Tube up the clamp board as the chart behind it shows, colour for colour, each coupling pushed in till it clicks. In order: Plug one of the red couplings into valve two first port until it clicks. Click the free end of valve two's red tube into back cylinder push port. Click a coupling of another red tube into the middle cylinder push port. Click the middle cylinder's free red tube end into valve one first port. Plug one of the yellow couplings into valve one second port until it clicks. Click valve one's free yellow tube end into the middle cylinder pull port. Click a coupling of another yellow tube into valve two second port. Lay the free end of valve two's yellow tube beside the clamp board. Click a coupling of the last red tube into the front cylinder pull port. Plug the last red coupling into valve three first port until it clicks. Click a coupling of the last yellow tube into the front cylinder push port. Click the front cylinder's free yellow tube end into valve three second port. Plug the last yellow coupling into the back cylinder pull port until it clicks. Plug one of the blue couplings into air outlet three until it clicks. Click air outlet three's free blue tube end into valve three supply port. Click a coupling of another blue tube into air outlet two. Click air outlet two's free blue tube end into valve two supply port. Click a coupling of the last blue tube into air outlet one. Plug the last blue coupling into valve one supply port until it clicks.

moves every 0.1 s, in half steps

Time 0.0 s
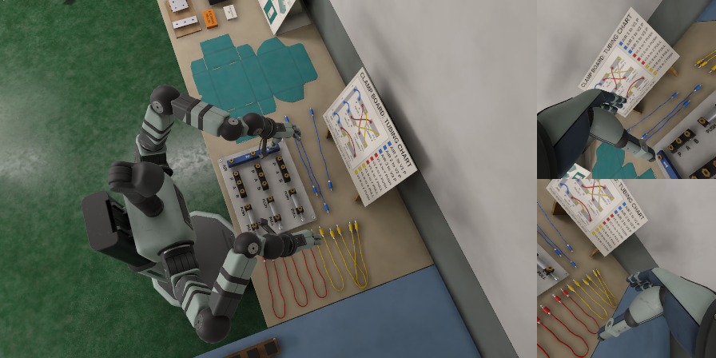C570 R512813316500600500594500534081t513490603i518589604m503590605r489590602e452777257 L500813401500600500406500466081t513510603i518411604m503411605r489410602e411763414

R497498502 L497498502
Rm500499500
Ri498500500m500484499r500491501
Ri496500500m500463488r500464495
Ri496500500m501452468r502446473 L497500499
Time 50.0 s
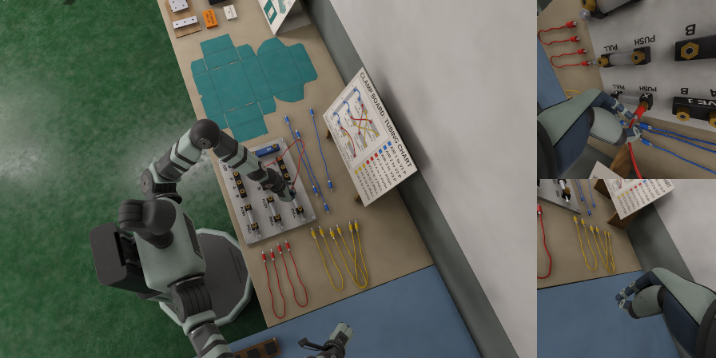C570 R541855250501600500565500576000t509537602i517542605m505537557r492535550e466812211 L507877382555564553497438578010t512479604i513450603m506463562r491466556e439777394

L464460500492492503500
L467432515481478503500i500509500
Rt502501500 L471438526468466509500i500527502
L489454534460458512500i500528501e463506565
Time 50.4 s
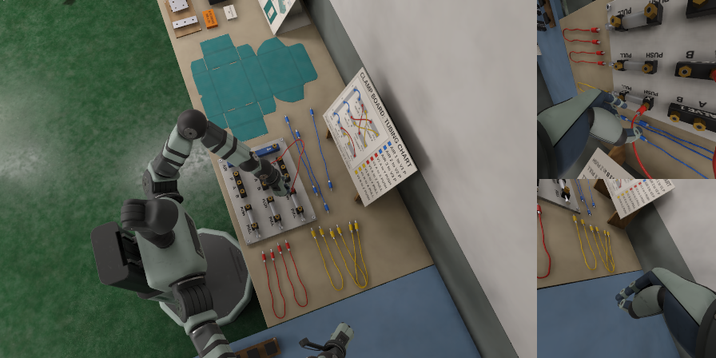C570 R541855250501600500565500576000t509537602i517542605m505537557r492535550e466812211 L500867385544574551487449585021t512479604i512427606m506463562r491466556e428771400

L501468535457452514500i501516499e476520566
L506478534455450515500
L504480531457452514500
L499480532457452514500
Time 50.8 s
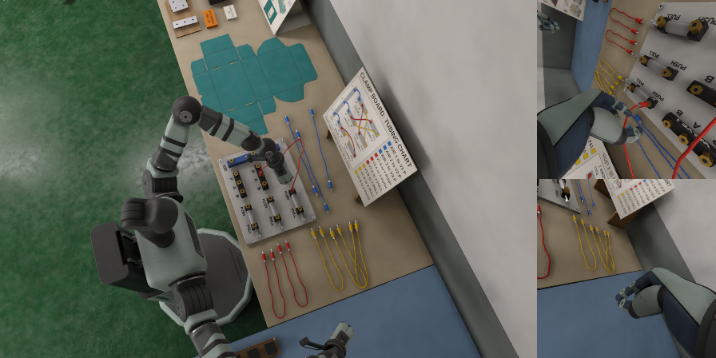C570 R542855251500600500565500576000t509537602i517542605m505537557r492535550e466812211 L500861391519592534459476588014t512479604i513442605m506463562r491466556e423776413

L498480537457452514500
L499478546457452514500
L500478548462458511500
L500480543474472508500
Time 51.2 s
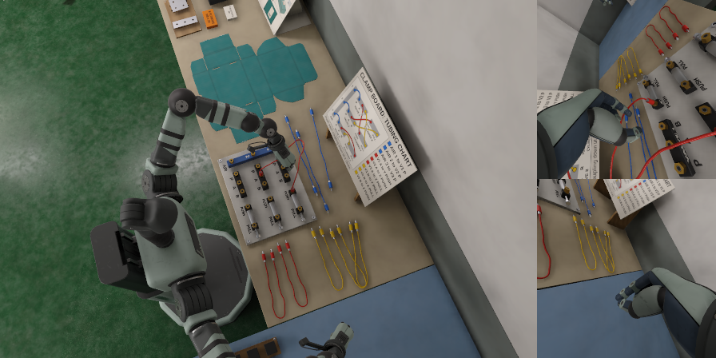C570 R542855251501600500565500576000t509537602i517542605m505537557r492535550e466812211 L500857398503599510434495575013t512479604i513442605m506463562r491466556e417783424

L498484530484484505500
L497492514
hold
hold
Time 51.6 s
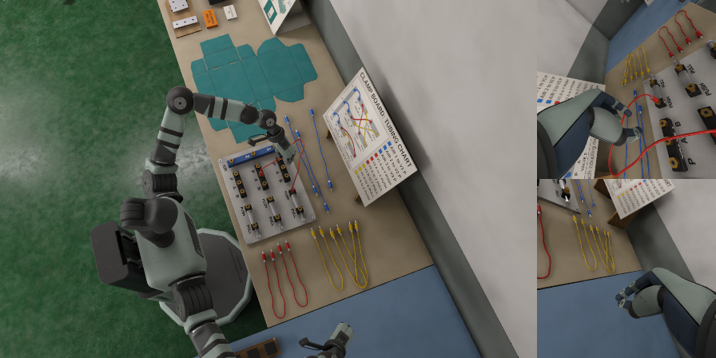C570 R542855251501600500565500576000t509537602i517542605m505537557r492535550e466812211 L500855403500600500427500568013t512479604i513442605m506463562r491466556e416785427

hold
B498503500
B494513500
B488527500
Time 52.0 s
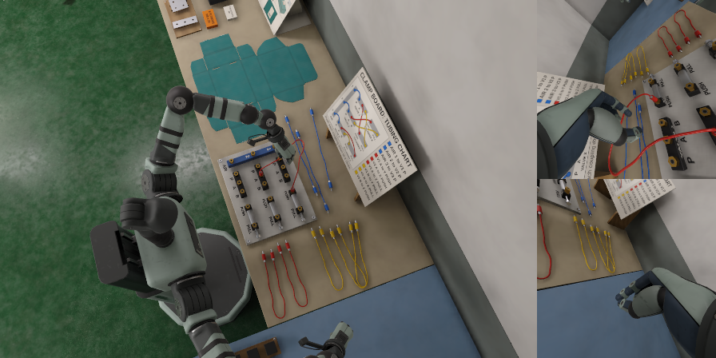C570 R541856251500600500565500576000t509537602i517542605m505537557r492535550e464812213 L499855404499600500427499568013t512479604i513442605m506463562r491466556e414785428

B483540500
B478549500
B477552500
Rt502500500 B477551500
